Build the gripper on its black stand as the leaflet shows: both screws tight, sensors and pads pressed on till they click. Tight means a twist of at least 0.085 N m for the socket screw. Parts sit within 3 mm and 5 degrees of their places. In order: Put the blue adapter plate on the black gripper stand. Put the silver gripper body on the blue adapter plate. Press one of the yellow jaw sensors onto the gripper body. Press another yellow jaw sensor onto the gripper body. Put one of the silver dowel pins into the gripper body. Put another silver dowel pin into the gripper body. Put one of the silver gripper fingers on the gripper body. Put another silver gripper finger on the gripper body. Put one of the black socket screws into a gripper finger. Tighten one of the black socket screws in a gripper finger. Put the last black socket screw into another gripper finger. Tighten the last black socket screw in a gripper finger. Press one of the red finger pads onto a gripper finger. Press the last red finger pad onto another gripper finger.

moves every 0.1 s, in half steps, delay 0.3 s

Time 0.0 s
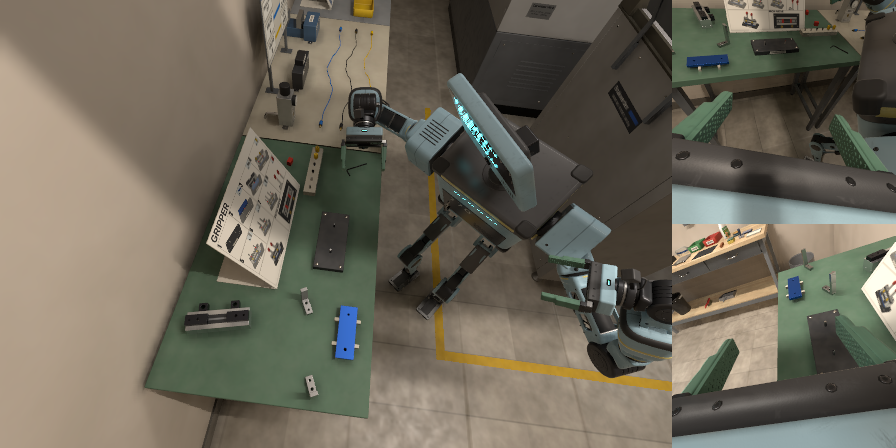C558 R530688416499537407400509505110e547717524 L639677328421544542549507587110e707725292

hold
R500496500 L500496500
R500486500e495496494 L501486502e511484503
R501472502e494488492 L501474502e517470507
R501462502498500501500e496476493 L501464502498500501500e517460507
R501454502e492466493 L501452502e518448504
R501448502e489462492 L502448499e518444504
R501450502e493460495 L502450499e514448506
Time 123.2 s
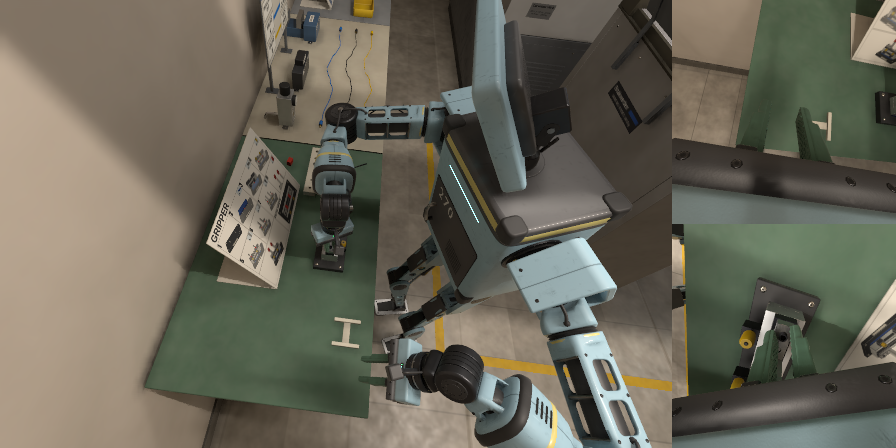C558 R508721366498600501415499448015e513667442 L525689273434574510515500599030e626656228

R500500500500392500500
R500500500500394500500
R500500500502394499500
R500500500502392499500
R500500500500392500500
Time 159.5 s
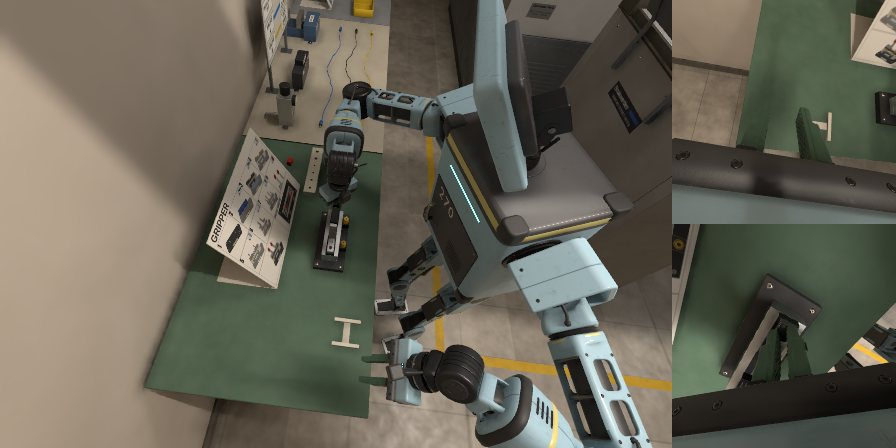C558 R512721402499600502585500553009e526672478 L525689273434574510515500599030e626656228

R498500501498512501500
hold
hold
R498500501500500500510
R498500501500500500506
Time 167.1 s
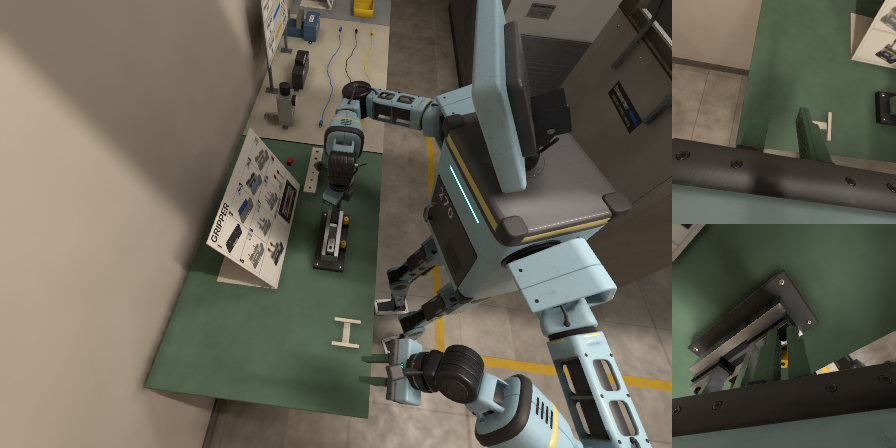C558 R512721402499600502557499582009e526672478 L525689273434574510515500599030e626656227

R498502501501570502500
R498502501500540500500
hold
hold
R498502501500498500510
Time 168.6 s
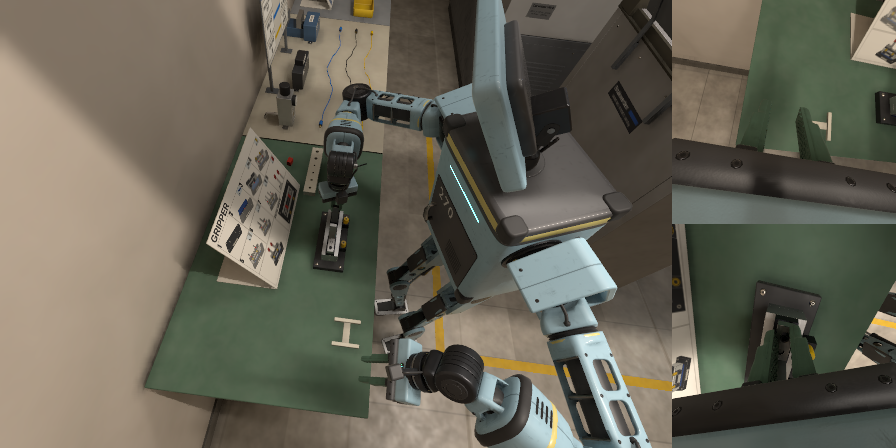C558 R512722403499600502591500542015e526674478 L525689273434574510515500599030e626656228

R500498500500392500500
R500500500502392499500
R500502500502394499500e497486499
R499500498499392498500
R500498500499392498500
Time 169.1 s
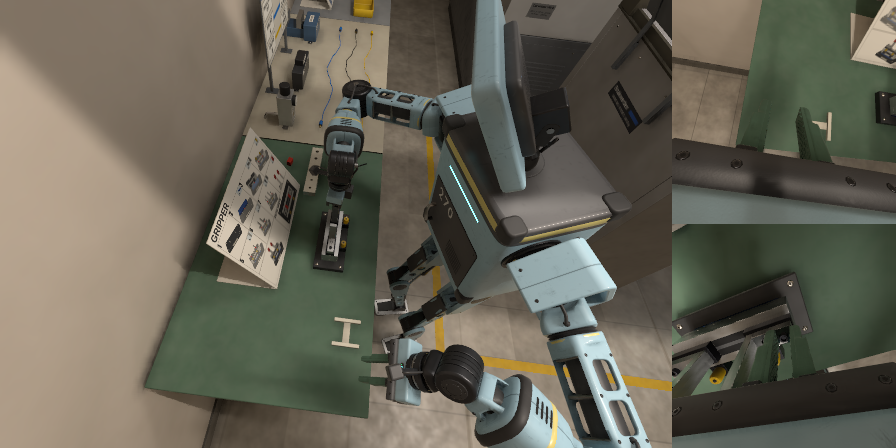C558 R512722403498600502513498599015e526671478 L525689273434574510515500599030e626656227

R500502500502392499500
R500500500500392500500
R500500500499392498500e498488501
R500500500499394498500
R500500500500394500500
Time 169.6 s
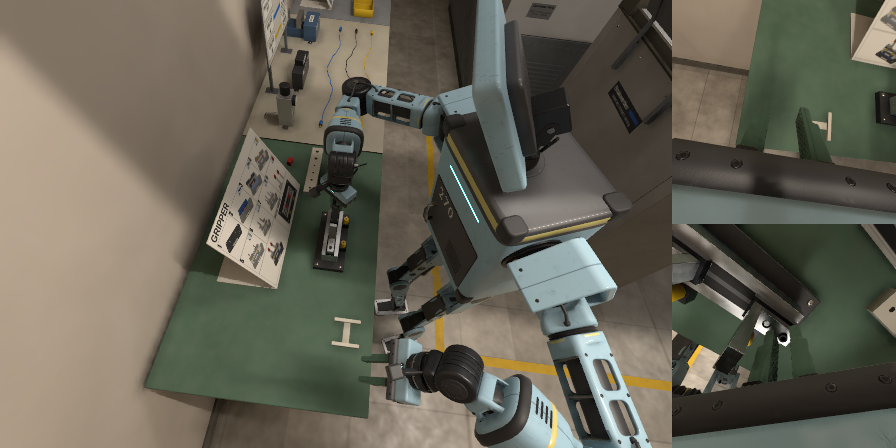C558 R511722403499600502422498562015e525668478 L525689273434574510515500599030e626656228

R500498500500392500500
R500500500502392499500e497488499
R500500500502392499500
R501500497499392498500
R502500499499392498500
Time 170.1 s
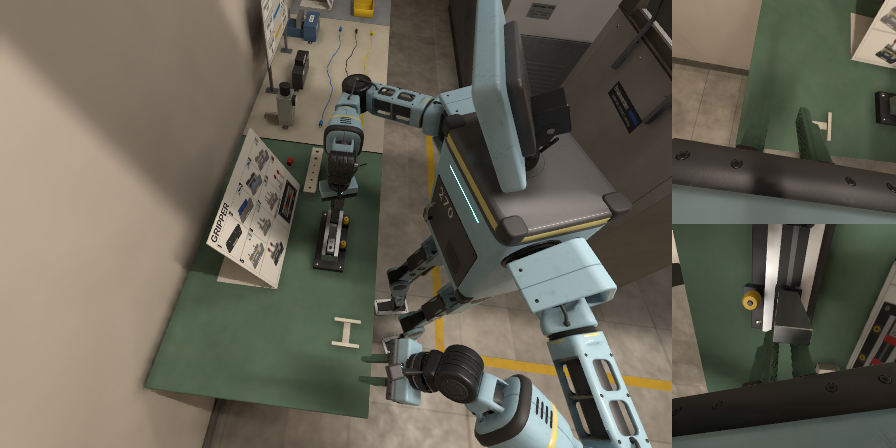C558 R511722403499600502406499465015e525666478 L525689273434574510515500599030e626656228

R500500500500394500500
R500500500500392500500e497488499
R500500500502392499500
R500500500502392499500
R500500500499392498500
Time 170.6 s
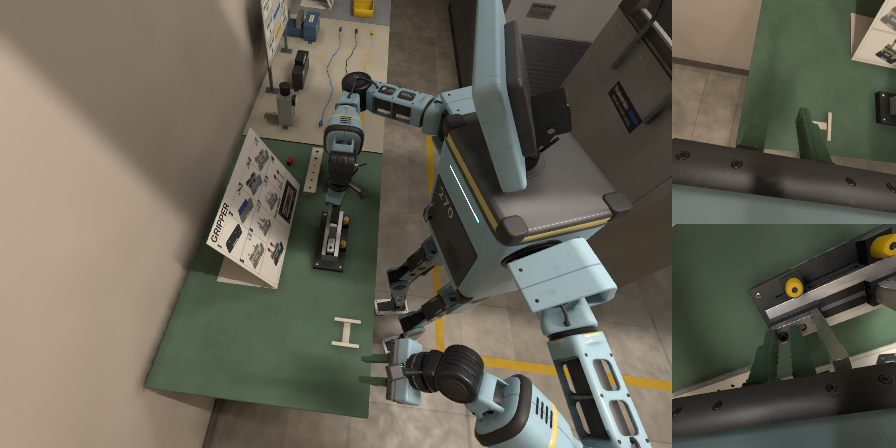C558 R512722402499600502481501402015e525664478 L525689273434574510515500599030e626656228

R500500500499392498500
R498500501502396499500e499488498
R500500500502412499500
R499498498500432500500
R502502499500462500500
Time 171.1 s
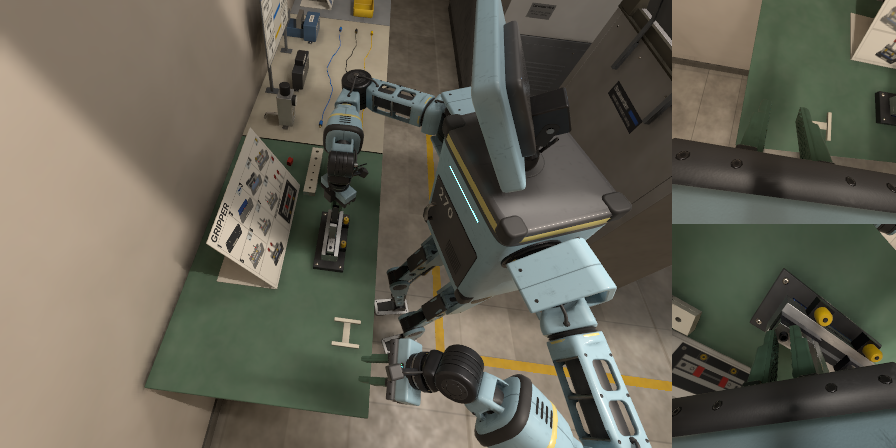C558 R512722403499600502575502434015e524662478 L525689273434574510515500599030e626656227

R500500500500486500500
R500500500500498500500
R500500500500502500485
hold
R500500500500500500500
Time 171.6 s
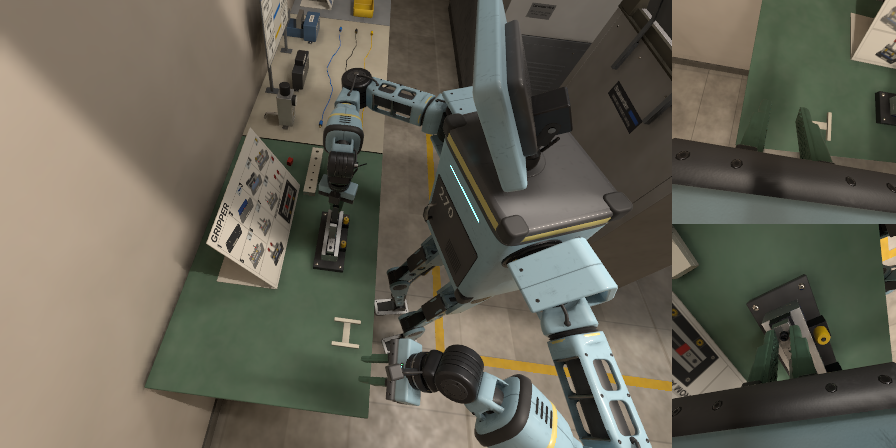C558 R512722402499600502596502471015e524661478 L525689273434574510515500599030e626656228

hold
hold
hold
R500500500500528500500
R500500500500558500500
R500500500500582500500
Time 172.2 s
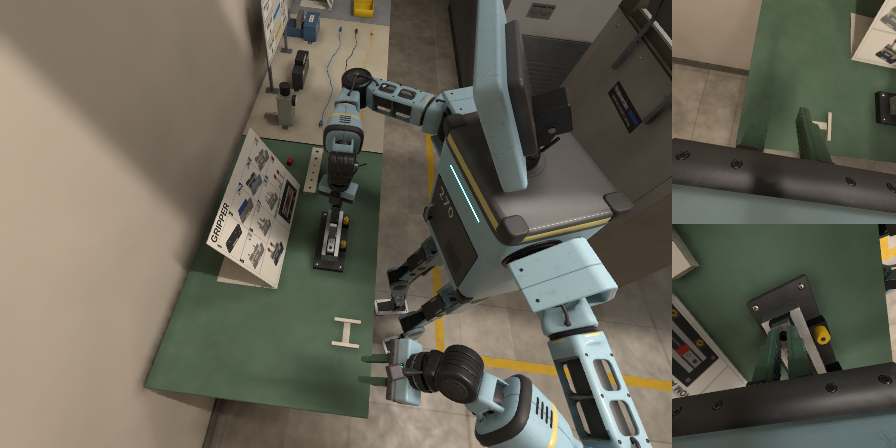C558 R512722402499600502595502470009e524661478 L525689273434574510515500599030e626656228

R500500500499598503500
R500500500499606503500e501502502
R500500500500606500500
R500500500500608500500
R500500500498608501500
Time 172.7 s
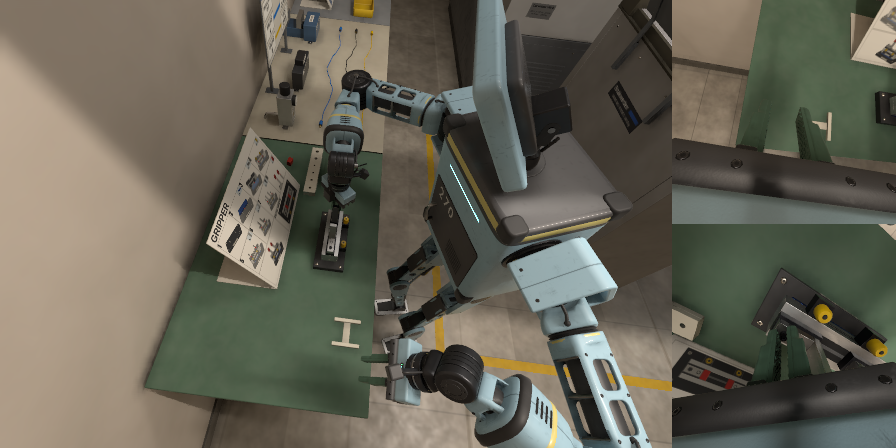C558 R512722402498600502554503416009e524663478 L525689273434574510515500599030e626656228

R500500500498608501500
R502500499500608500500e500502500
R502500499500608500500
R501500497500606500500
R499500498499608503500
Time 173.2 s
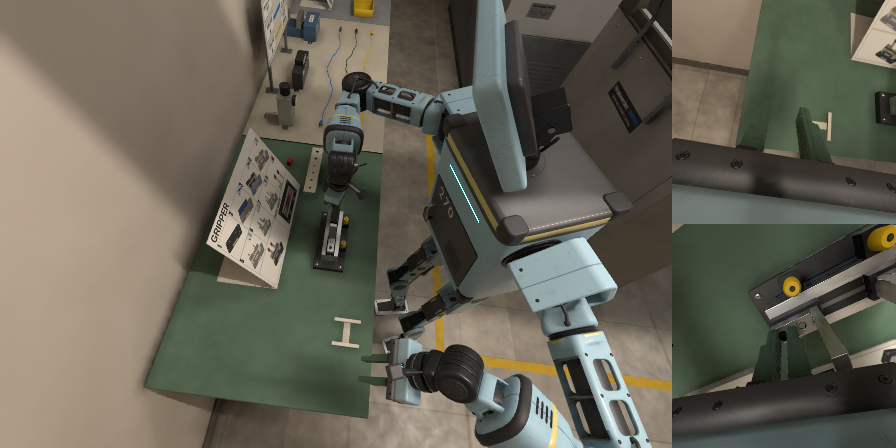C558 R512722403499600502456501410009e525664478 L525689273434574510515500599030e626656228

R499500498499608503500
R499500498498608501500
R499500498498608501500e500504500
R499500498499606503500
R499500498501606502500
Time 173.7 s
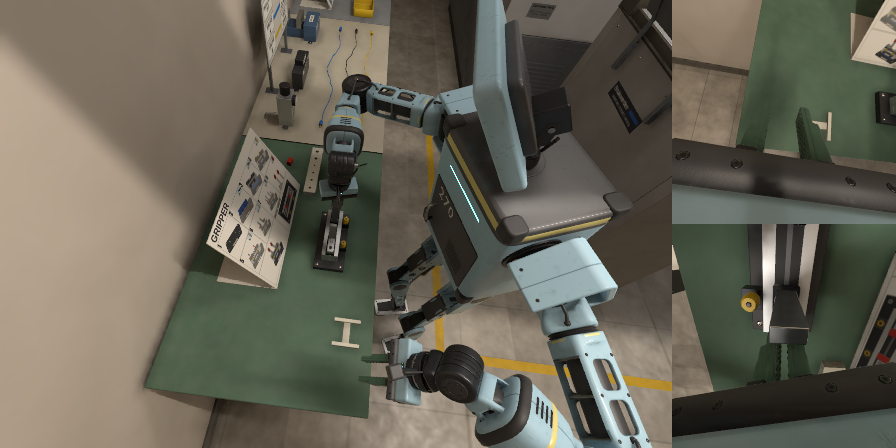C558 R512722403499600502400499491009e525666478 L525689273434574510515500599030e626656228

R499500498501608502500
R497500499499608503500
R497500499499608503500
R497500499498608501500e502504499
R497500499498608501500
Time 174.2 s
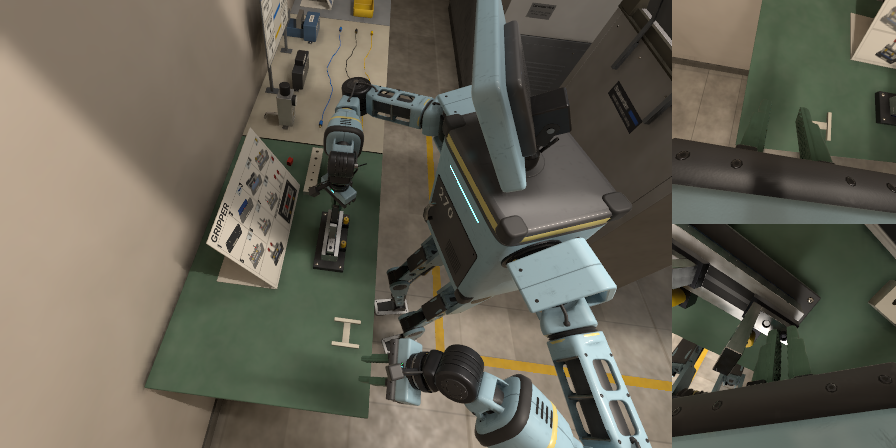C558 R512722403499600502441498581009e525669478 L525689273434574510515500599030e626656227

R497500499501608502500
R497500499501608502500
R498500501501608502500
R498502501499608503500e503506501
R498502501499604503500
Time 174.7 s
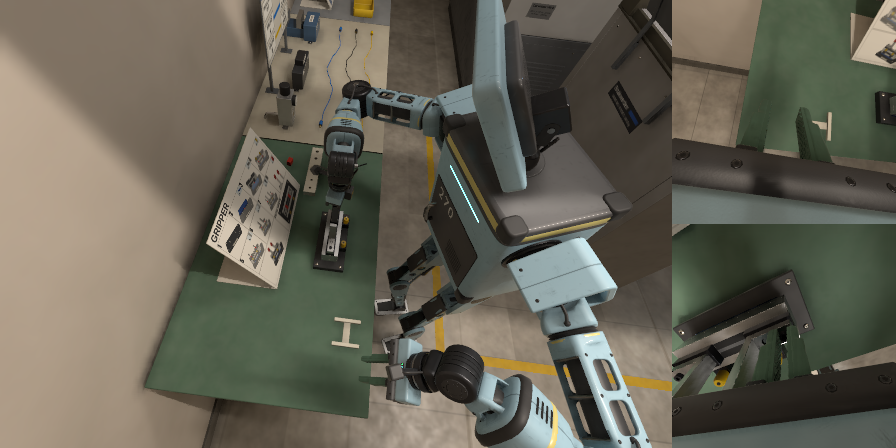C558 R512722402499600502538498592009e526671478 L525689273434574510515500599030e626656228

R498500501500588500500
R498500501500570500500
R498500501500540500500
hold
hold
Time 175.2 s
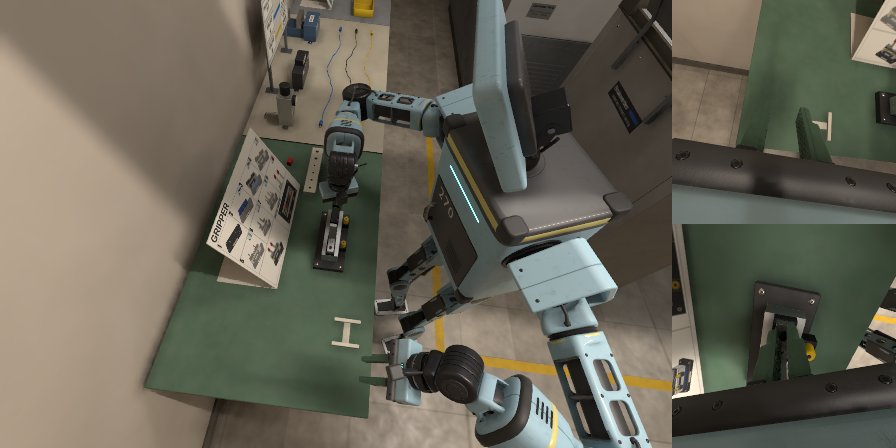C558 R512722402499600502597501525009e526674477 L525689273434574510515500599030e626656228

R498500501500500500510
R498500501500500500506
hold
hold
R501500502500494500500
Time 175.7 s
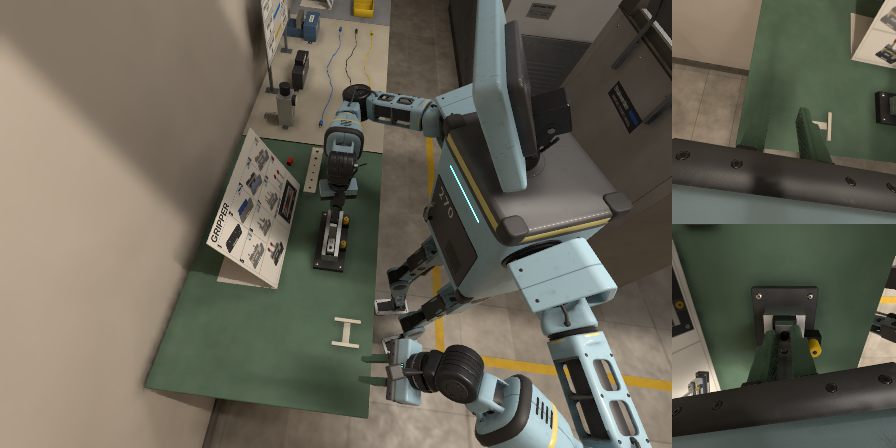C558 R511722402499600502599501513019e526674477 L525689273434574510515500599030e626656228

R501500502500474500500
R500500500500448500500
R500500500500424500500
R500500500502406499500e496486500
R502500499502400499500
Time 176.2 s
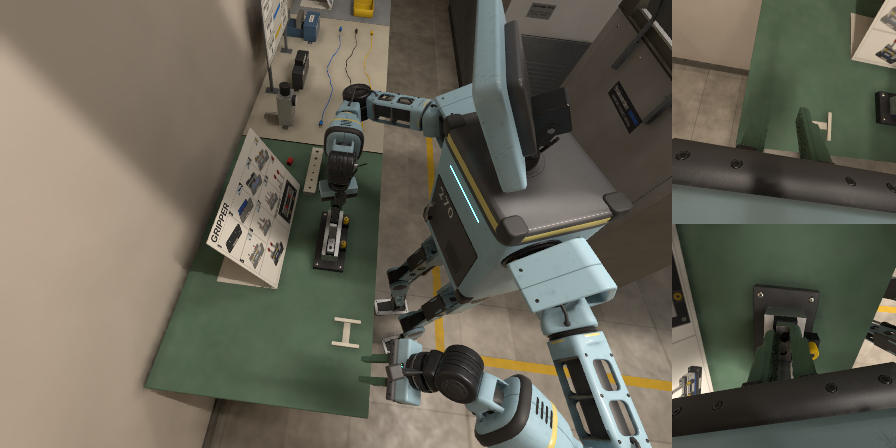C558 R512722403499600502596501527015e526674478 L525689273434574510515500599030e626656228

R501500497500398500500
R500500500499398498500
R498500501499400498500
R500500500500400500500e498486501
R500500500500398500500
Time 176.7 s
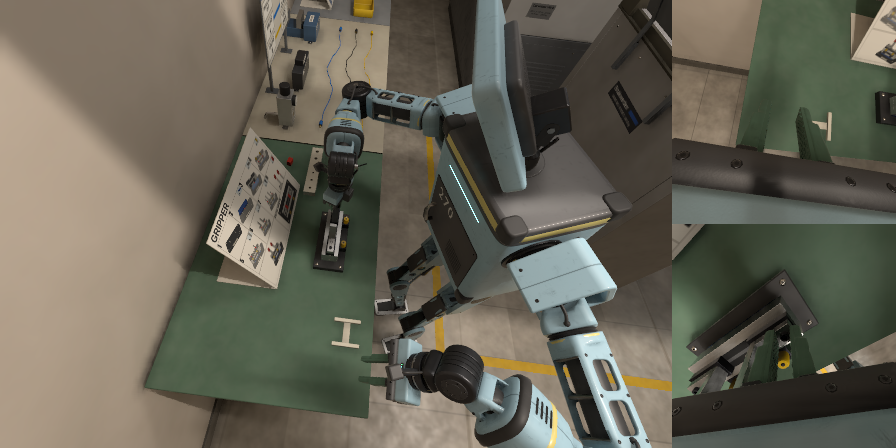C558 R512722402499600502538499592015e526672478 L525689273434574510515500599030e626656228

R500500500500398500500
R500502500502398499500
R502500499502398499500
R502500499499398498500e498488501
R500500500499398498500
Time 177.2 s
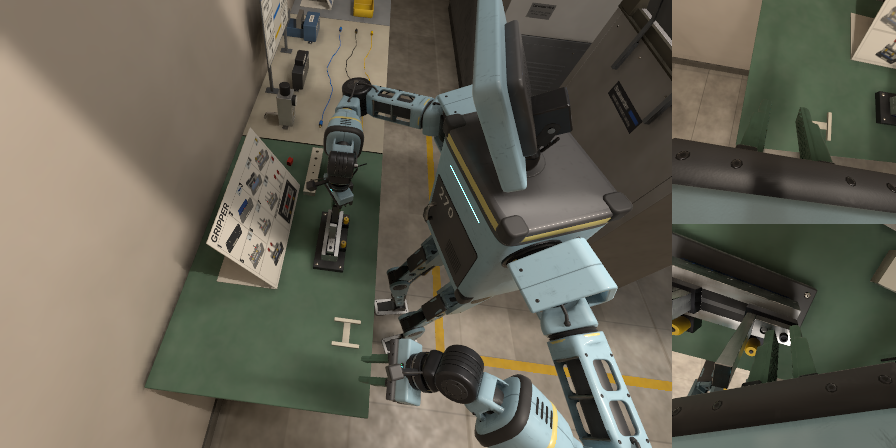C558 R511722402499600502446498584015e525669478 L525689273434574510515500599030e626656228

R500500500500400500500
R500500500500400500500
R500500500500398500500
R500500500502398499500e497488499
R500500500502398499500
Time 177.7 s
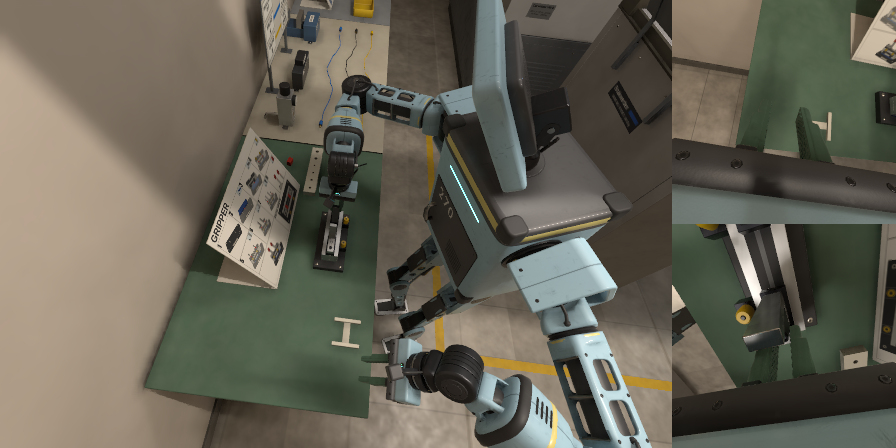C558 R512722402499600502400499502015e525667478 L525689273434574510515500599030e626656228

R499500498499398498500
R500500500499400498500
R500500500502400499500
R500500500502398499500e497488499
R500500500499398498500
